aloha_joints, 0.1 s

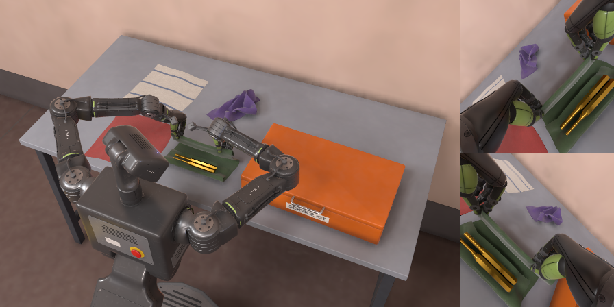R joints 94 29 -94 102 63 -70 68, 518 -34 94, -7 4 -100, 97 22 -6, 0, tips 14 40 125, 19 52 126, 4 51 126, -12 47 121, -28 49 110. L joints 98 46 -100 106 72 -58 50, 522 143 92, -8 -5 -100, -95 30 6, 0, tips 15 -40 125, 19 -52 126, 5 -50 125, -12 -47 122, -28 -49 109. Torso joints 333. Base. Camera -691 -660 1562, 61 29 -74, 41 -91 -2
[1.713, 0.811, -1.751, 1.847, 1.249, -1.008, 0.879, 0.00, 0.015, -0.040, 0.125, 0.019, -0.052, 0.126, 0.005, -0.050, 0.125, -0.012, -0.047, 0.122, -0.028, -0.049, 0.109, 1.636, 0.500, -1.639, 1.781, 1.104, -1.217, 1.184, 0.00, 0.014, 0.040, 0.125, 0.019, 0.052, 0.126, 0.004, 0.051, 0.126, -0.012, 0.047, 0.121, -0.028, 0.049, 0.110, 0.333, 0.000, 0.000, 0.000]

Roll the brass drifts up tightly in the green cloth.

[1.740, 0.844, -1.773, 1.913, 1.275, -1.024, 0.905, 0.00, 0.018, -0.067, 0.113, 0.019, -0.035, 0.119, 0.004, -0.044, 0.122, -0.012, -0.047, 0.122, -0.027, -0.049, 0.109, 1.653, 0.517, -1.651, 1.844, 1.134, -1.238, 1.224, 0.00, 0.018, 0.069, 0.112, 0.020, 0.034, 0.118, 0.005, 0.044, 0.122, -0.012, 0.047, 0.121, -0.028, 0.050, 0.110, 0.334, 0.000, 0.000, 0.000]
